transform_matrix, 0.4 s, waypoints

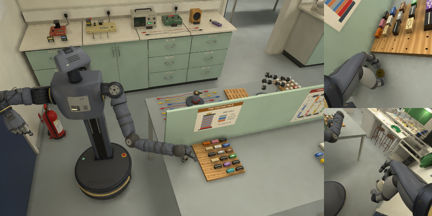R 357 -203 359, -12 17 -98, 82 57 0, 40, tips 15 9 116, 15 85 117, 7 43 74, -10 40 66, -22 39 59. L 394 651 19, 0 0 -100, 78 -62 0, 41, tips 15 -19 124, 24 -75 126, 6 -75 125, -10 -40 66, -21 -39 60. Base. Camera 1147 358 1238, -71 11 -70, 13 99 3
right matrix: -0.555 0.823 -0.117 0.357 0.806 0.567 0.168 -0.203 0.205 -0.001 -0.979 0.359; gripper: 0.040; thumb: 0.015 0.009 0.116; index: 0.015 0.085 0.117; middle: 0.007 0.043 0.074; ring: -0.010 0.040 0.066; little: -0.022 0.039 0.059
left matrix: 0.622 0.783 -0.001 0.394 0.783 -0.622 0.002 0.651 0.001 -0.002 -1.000 0.019; gripper: 0.041; thumb: 0.015 -0.019 0.124; index: 0.024 -0.075 0.126; middle: 0.006 -0.075 0.125; ring: -0.010 -0.040 0.066; little: -0.021 -0.039 0.060
base: 0.000 0.000 0.000

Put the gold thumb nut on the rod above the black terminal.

right gripper: 0.041; middle: 0.007 0.044 0.073; ring: -0.010 0.041 0.066
left matrix: 0.622 0.783 -0.002 0.394 0.783 -0.622 0.002 0.651 0.000 -0.003 -1.000 0.016; gripper: 0.036; thumb: 0.015 -0.024 0.124; index: 0.024 -0.069 0.126; middle: 0.006 -0.070 0.125; little: -0.021 -0.039 0.059
